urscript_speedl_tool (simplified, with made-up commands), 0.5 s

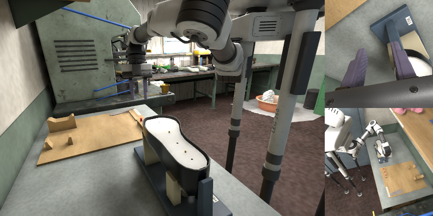R -95 172 623, 3 94 -33, 100 -1 8, 37. Base. Camera 366, -1 34 94, 100 3 0

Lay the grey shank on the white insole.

speedl(in_tool([0.254, -0.088, -0.040, 0.23, 0.36, 0.88]), a=5)
rq_move(169)
set_base([0.000, 0.000, 0.000])
